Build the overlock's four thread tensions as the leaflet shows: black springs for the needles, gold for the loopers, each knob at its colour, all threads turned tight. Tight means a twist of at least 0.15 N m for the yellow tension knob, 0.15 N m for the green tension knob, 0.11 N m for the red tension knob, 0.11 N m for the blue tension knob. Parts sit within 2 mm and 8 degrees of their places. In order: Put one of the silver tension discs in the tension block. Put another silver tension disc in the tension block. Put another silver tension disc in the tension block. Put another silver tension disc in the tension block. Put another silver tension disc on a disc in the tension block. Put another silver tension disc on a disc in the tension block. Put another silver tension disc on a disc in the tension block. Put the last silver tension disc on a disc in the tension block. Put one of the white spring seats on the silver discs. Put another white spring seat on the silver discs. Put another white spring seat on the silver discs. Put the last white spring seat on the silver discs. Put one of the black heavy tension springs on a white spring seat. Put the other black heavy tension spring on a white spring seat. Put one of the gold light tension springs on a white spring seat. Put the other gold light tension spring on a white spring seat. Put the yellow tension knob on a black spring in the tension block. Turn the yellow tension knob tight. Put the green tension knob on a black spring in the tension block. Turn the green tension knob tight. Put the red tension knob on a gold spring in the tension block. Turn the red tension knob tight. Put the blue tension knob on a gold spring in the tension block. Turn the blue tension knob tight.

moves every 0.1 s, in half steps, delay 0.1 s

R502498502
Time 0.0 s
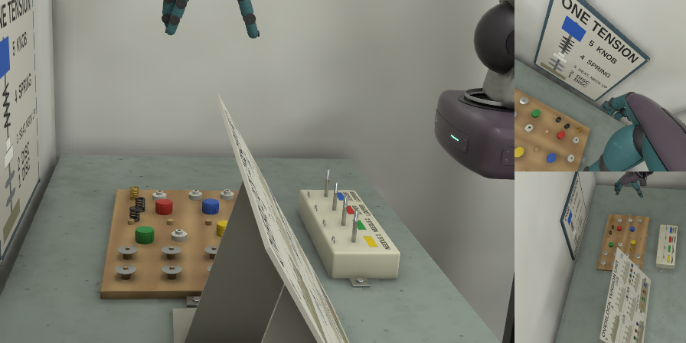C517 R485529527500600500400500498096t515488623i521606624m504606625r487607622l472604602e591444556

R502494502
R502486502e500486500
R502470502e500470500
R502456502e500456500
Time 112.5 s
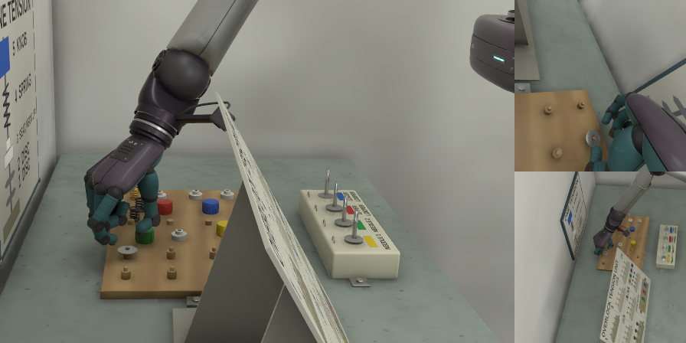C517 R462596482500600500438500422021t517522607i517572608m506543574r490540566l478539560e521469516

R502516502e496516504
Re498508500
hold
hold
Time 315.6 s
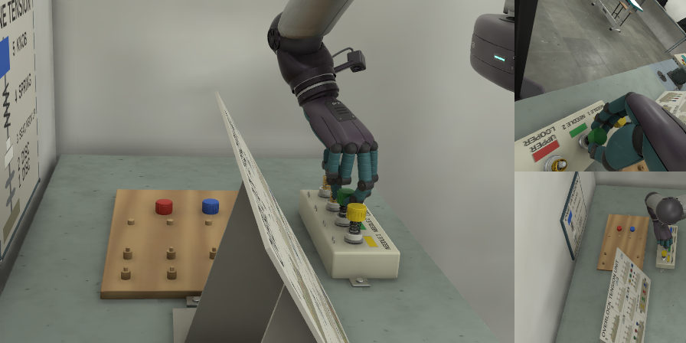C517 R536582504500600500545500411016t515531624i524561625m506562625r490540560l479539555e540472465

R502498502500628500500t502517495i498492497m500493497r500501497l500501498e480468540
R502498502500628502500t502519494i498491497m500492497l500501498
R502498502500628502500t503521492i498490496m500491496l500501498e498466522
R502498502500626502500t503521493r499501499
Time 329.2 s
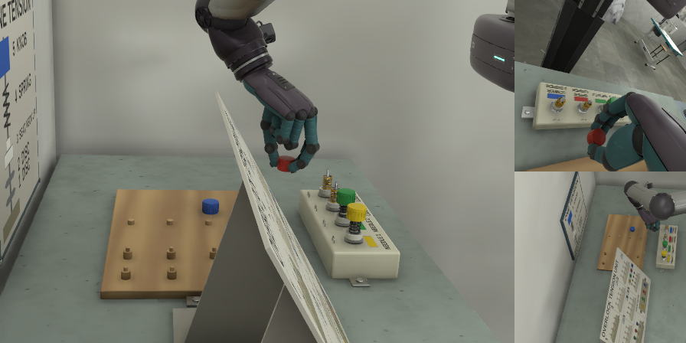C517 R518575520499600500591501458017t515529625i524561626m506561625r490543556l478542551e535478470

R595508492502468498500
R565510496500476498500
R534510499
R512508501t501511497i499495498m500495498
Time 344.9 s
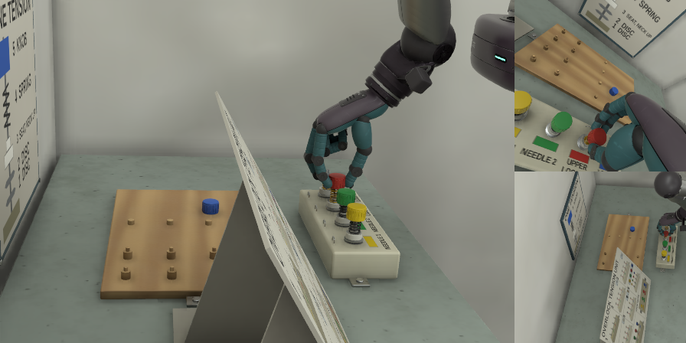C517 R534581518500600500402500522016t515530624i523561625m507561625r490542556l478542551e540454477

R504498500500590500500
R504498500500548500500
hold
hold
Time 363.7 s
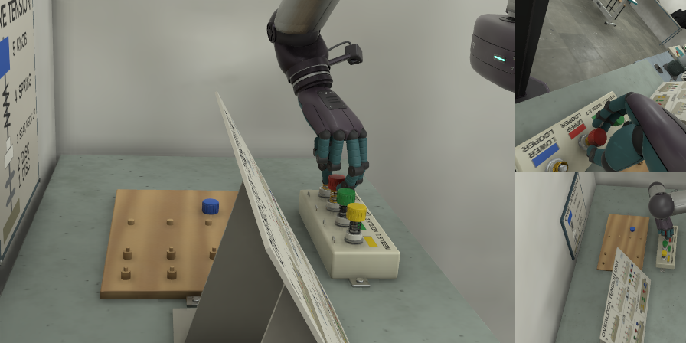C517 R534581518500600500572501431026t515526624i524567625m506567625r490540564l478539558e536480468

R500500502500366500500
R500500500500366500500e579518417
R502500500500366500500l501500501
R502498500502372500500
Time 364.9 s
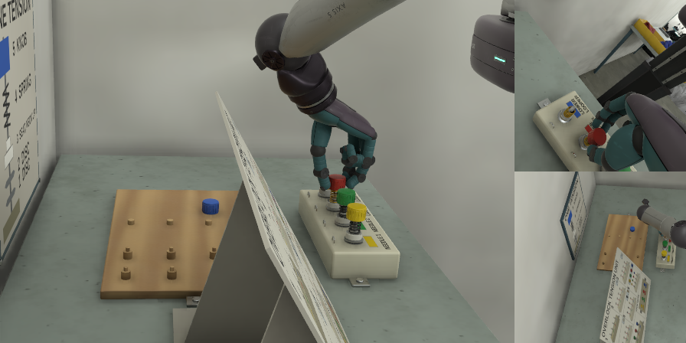C517 R534581518500600500589500545020t515529625i524564625m506564625r490540566l479539559e559483446

R502500502500556500500t500500499i500496500m500496500
R504500502500594502500t501505498i499498499m500499499
R502500502500622502500t502514496i499495498m500496498r500501498l500500498e411496573
R502500502498632502500t504523493i498492497m500493497r500500497
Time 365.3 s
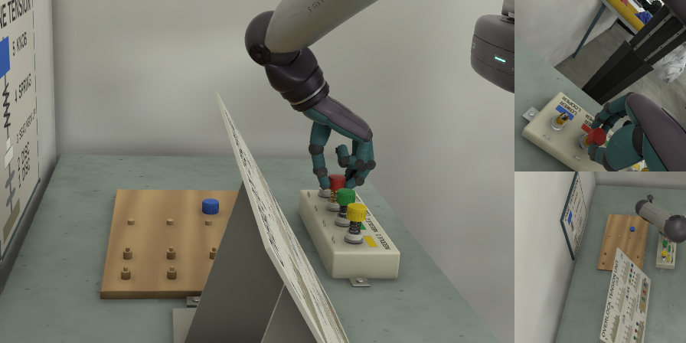C517 R534581518500600501600500499017t514530624i524563625m506562625r490540565l479539559e548483454

R502498502498634500500t504524492i498490497m500492497l501500497
R504498502498636500500r500500497e431480582
R504498502498636500500r500500497l501501498
R504498502498636502500r500500497l500500498
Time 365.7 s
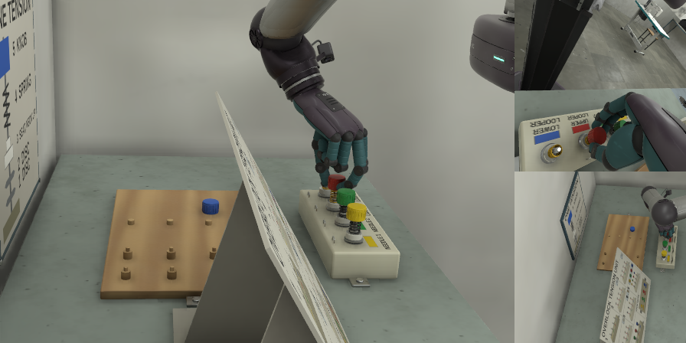C517 R534581518500600501574501433015t514532624i524563625m506562625r490540562l479539556e538481465

R504498500498634502500r500500497l500500498e462470569
R504498500500634502500
R504498500500636500500r500501497l500501498e484468547
R504500500500636500500
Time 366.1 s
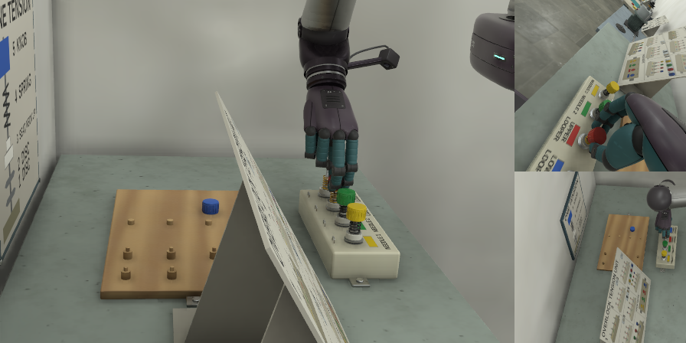C517 R534581519500600501489501401015t514531624i524563625m506561625r490540559l479540553e530474479

R502498500498636502500
R502498500500636502500t505522492r500501499l500501498e507454515
R502498500500636502500
R502498500500634500500e530450477
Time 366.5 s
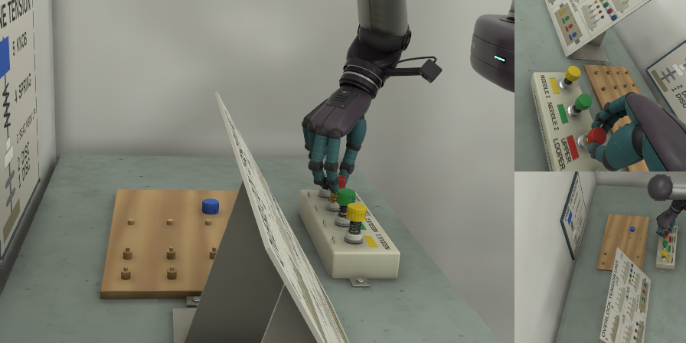C517 R534582519500600500419500441015t514531624i524563625m506561624r490541557l478541551e530466483

R502498500500634500500r500501499
R500498500502634500500
R500498500502634502500
R502498500502630502500e587442427
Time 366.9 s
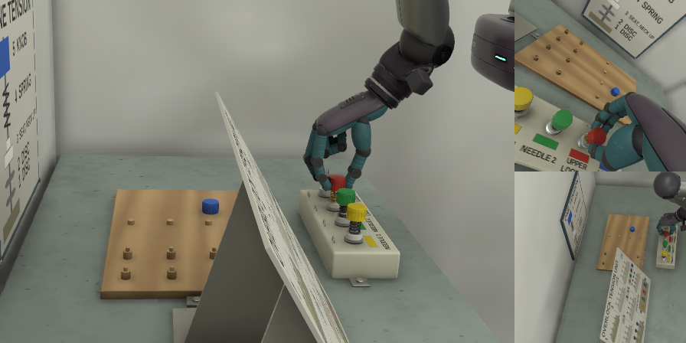C517 R534581519500600500400500509015t514531624i523562625m506560624r490542556l478541551e536459479

R504498498500596500500
R502498498500552500500
R502500500
hold
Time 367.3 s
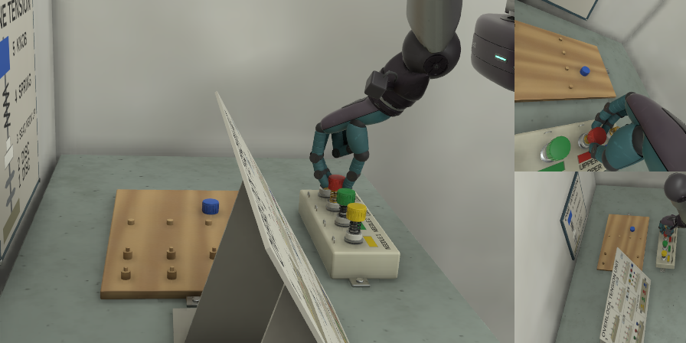C517 R534581518500600500418500558015t514531624i523563625m506561625r490542556l478541551e547451470

R502498500500500500500
Rt505519494i499491497m500493497r500501500
R500498502500494500500t502508498i499496499m500497499
R500500502500484500500t500499500i500501500m500501500r500499500
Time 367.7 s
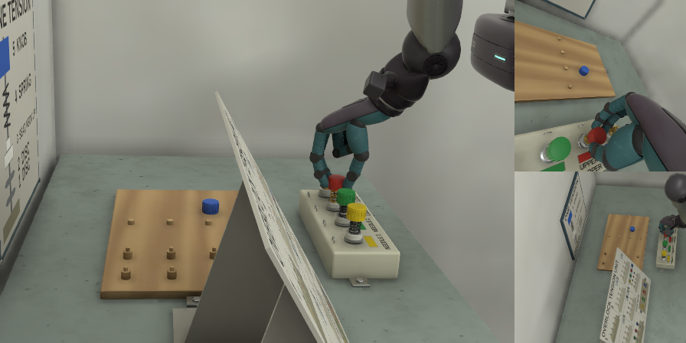C517 R534581518500600500418500558016t514531624i524563625m506561625r490543556l478541551e548451470

R500500504500450500500t500497500i500503500m500503500r500499500
R500500502500412500500t500497500i500504500m500504500
R502500502500384498500i500502500e429554556
R504500500498370498500
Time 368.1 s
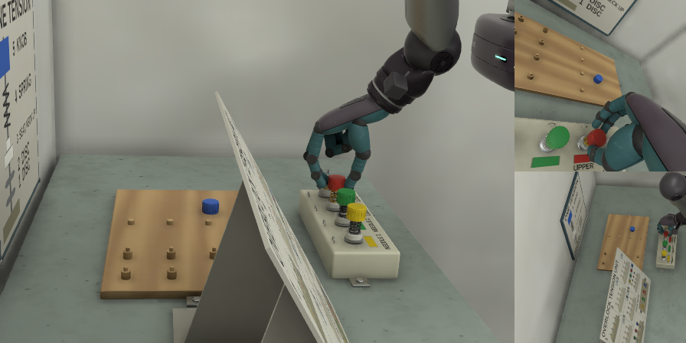C517 R533581518500600502401499517025t515526625i524567625m506565625r490542556l478541551e539456476

R508500501498366498500e442564549
R508500503496366500500t499502499e451560538
R508498503498366500500t499502499e468558519
R506498503498364500500e480552504
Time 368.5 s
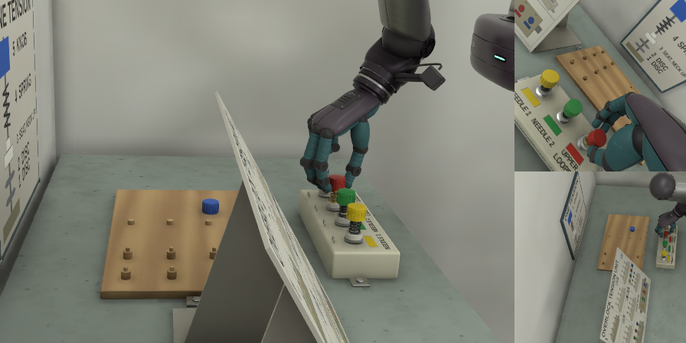C517 R534582518500600501421500439024t514526624i524566625m506566625r490542556l478541551e531466482

R504498504498364498500
R504500504498364498500e498546476
R504500504500364498500
R504500504500364500500e516542451
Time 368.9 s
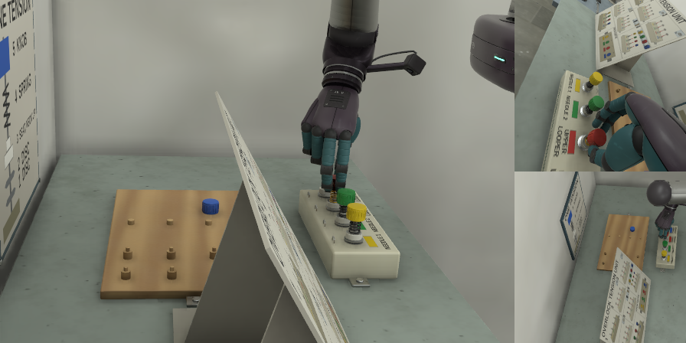C517 R534582518500600500492500400024t514527624i524566625m506566625r490542556l478541551e530474479

R502498504500364500500t500501500
R500500504500364498500
R500500502500366498500t501500500r500500503l500499503e544532428
R500500502500366498500
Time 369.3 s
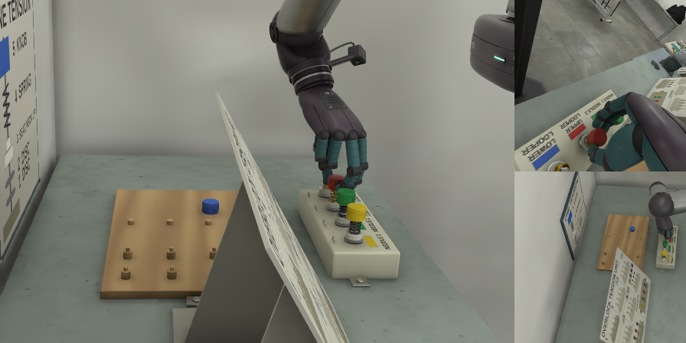C517 R534582518500600500569500427024t514527624i524566625m506566625r490542557l478541551e535480468

R500498500500366500500
R500498500500364500500r500499501e580520415
R500500502500364500500m500501500r500500502l501499502
R502500502502366500500r500500502
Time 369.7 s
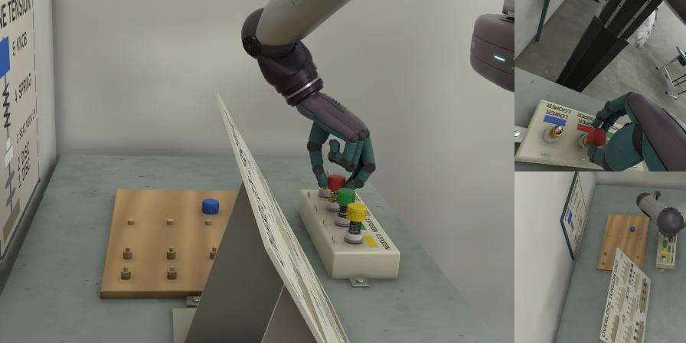C517 R534581518500600500600500502024t514527624i524566625m506566625r490541560l478540554e549483454

R502500500502398500500r500500502e586512437
R502498500502444500500r500500502l500500502
Ri500501500
Rt500499500r499500502l500499502
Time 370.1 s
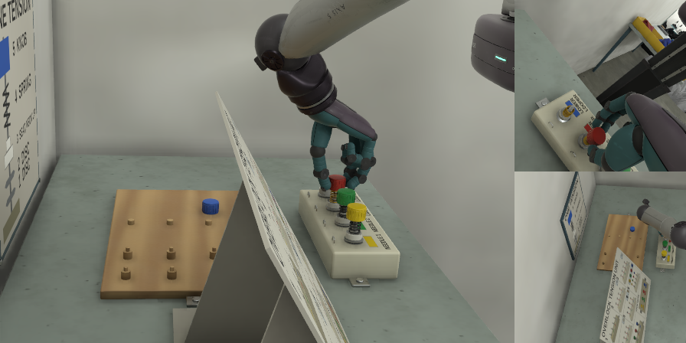C517 R534581518500600500589500546024t514527624i524567625m506567625r490542562l478539557e560484446

R502500502r499500502l500500502
Rt501500500i500498500m500499500r500499503l501500503
R502500502500506500500t501503500i500496500m500496500
R502500502500514500500i500496500
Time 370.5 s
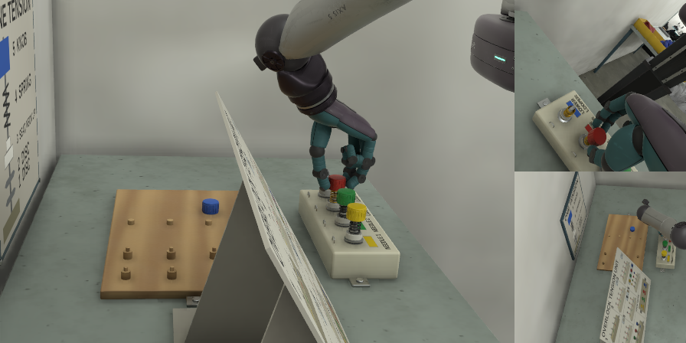C517 R534581518500600501589500545023t515527624i524565625m506565625r490541566l479539560e560485446

R502500502500544500500i500496500m500496500
R502500502500582502500t500500501i500495500m500501500
R502500502498610502500t500505499i499498499m500498499l500500499
R500500502498622502500t502514496i499495498m500494498r500500497l500500497e413492577
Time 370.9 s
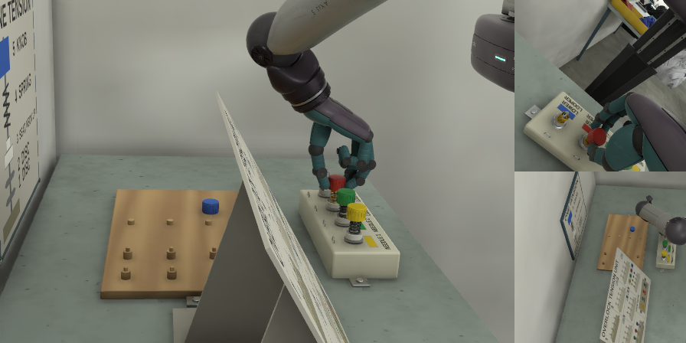C517 R534582518500600501600500505019t514528624i524562626m506563625r490541566l479539560e550484453

R502498502498624500500t503522492i498491496m500490496
R502498502498626500500t503520493r500500497l501500497
R504498502498626500500t503520493i498489496m499490496r500500497l501501497e439480577
R504496502498626502500i498489497
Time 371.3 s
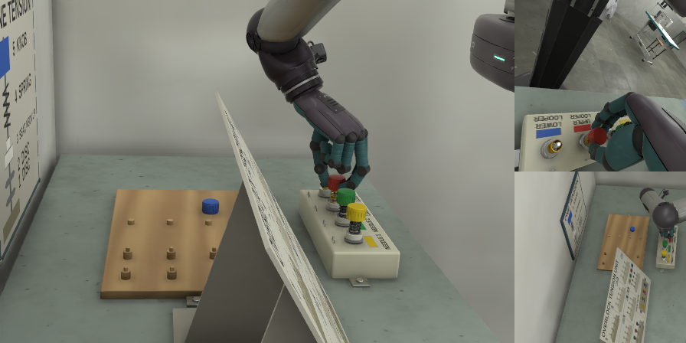C517 R534582518500600501575500433016t514531623i524562625m506562624r490540562l479540556e537481467

R504496502500626502500r500500497l500500498
R502496502500626502500t504520493r500500497l500500498e469470562
R502498502500626500500m500492497l500500498
R502498502498626502500t504519494i499490497r500501498l500501498e482466543
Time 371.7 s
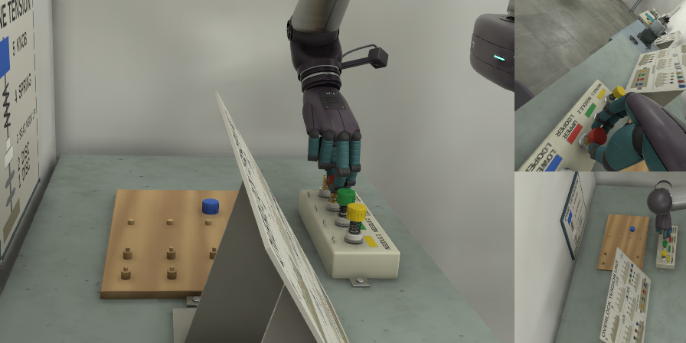C517 R534582518500600501506501400016t515531624i523562625m506561625r491540558l479540553e530476477

R504498500500626502500t503520494
R504498500500626502500t503519494r499501498l500501499e500460524
R504498500500624500500t503521493i498489496m500492496r499501499l500501499
R502498500500624500500e516456499
